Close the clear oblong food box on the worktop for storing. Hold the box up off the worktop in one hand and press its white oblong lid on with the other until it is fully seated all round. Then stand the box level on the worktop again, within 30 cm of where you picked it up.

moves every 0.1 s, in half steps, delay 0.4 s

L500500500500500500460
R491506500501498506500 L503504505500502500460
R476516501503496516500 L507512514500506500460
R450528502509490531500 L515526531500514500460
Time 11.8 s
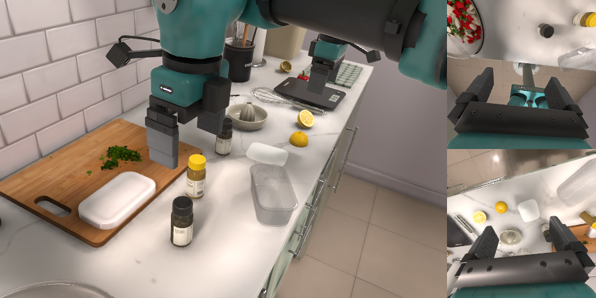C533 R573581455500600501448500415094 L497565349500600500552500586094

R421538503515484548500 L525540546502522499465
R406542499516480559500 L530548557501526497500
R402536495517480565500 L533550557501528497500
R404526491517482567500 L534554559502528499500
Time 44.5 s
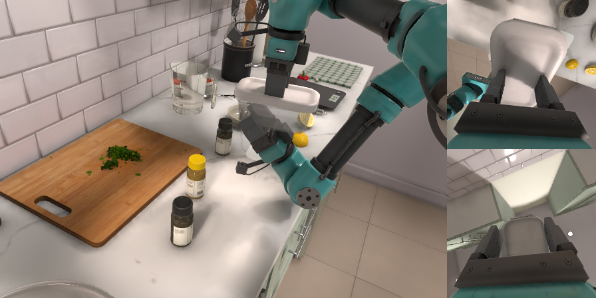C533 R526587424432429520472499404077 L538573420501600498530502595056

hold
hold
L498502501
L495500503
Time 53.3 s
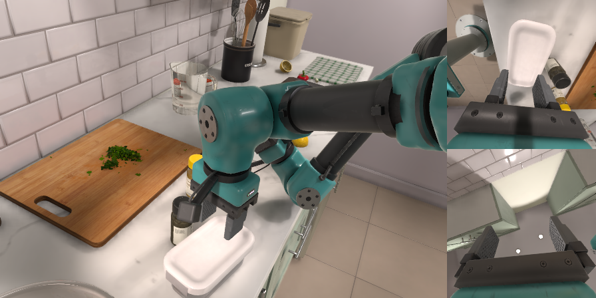C533 R526587424432429520472499404094 L511607355500600500423500564047

done
